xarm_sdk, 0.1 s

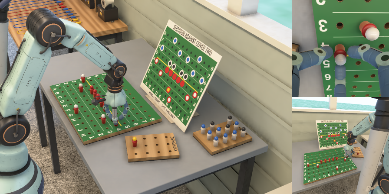R 360 168 58, 0 4 -100, 24 97 4, 26, tips 0 -22 145, 18 11 146, -18 10 145. Base. Camera 190 -1247 1092, 17 82 -55, 98 -20 1
arm.set_servo_cartesian([360.2, 167.6, 57.7, 177.5, -0.5, 166.3])
arm.set_gripper_position(156)
arm.move_thumb(0.0, -21.6, 145.5)
arm.move_index(18.2, 10.7, 145.6)
arm.move_middle(-17.8, 10.0, 145.5)
base.move(0.0, 0.0, 0.0)

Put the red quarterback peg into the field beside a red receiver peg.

arm.set_servo_cartesian([361.0, 166.4, 72.7, 177.5, -0.4, 166.3])
arm.set_gripper_position(174)
arm.move_thumb(0.0, -22.9, 145.8)
arm.move_index(19.6, 11.8, 146.0)
arm.move_middle(-19.3, 10.9, 145.8)
